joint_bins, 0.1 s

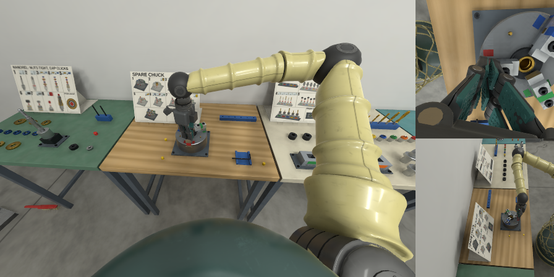R joints 113 38 76 121 -74 -81 27, 596 -52 990, 1 0 -100, 79 -61 0, 3. Torso joints 575. Base. Head -15 45. Camera 129 -21 1426, 68 -18 -71, -26 -97 0

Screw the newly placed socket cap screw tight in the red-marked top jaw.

128 128 128 128 128 128 141 0 128 128 128 128 128 128
